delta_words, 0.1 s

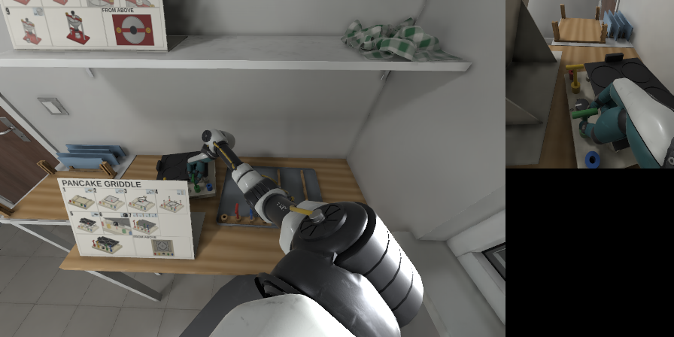R -254 603 512, -19 85 -49, -93 1 37, 0, tips 16 35 124, 17 54 126, 7 45 63, -10 43 56, -22 42 51. Base. Head -49 46. Camera 1556, 0 72 69, 100 0 0

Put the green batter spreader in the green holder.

R down 5 away 1 open 1t501513496i502488496m500500501r500500500l501500501 B500500500
